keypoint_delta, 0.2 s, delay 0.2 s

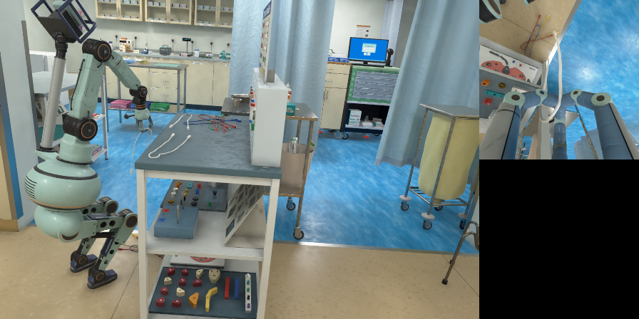R -524 587 2081, 7 98 21, 3 -21 98, 0, tips 0 -9 132, 6 5 133, -4 4 132. Base. Camera 1336, 2 33 94, 100 -7 0

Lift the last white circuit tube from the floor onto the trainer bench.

R492389495513494525509490524t500509495i488492491m510493491
